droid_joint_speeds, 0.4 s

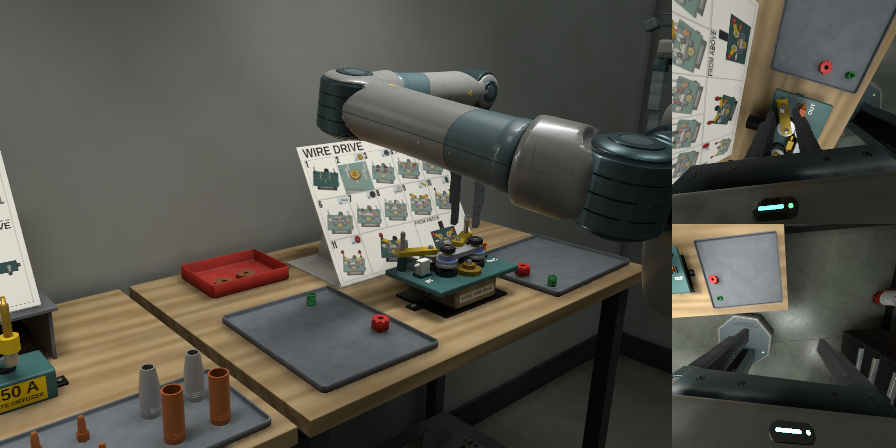R joints 124 63 -88 119 -60 110 -119, 434 -350 321, 0 0 -100, 0 -100 0, 128. L joints 99 25 -92 103 -82 90 -154, 573 64 132, 0 0 -100, -79 -61 0, 32. Torso joints 631. Base. Camera -433 881 499, 85 -44 -29, -46 -89 1

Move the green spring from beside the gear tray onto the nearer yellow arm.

[0.00, 0.00, 0.00, -0.01, 0.00, 0.00, 0.00, 0.00, 0.10, -0.26, -0.08, 0.14, 0.09, -0.14, 1.33, 0.72, -0.003, 0.000, 0.000, 0.000]
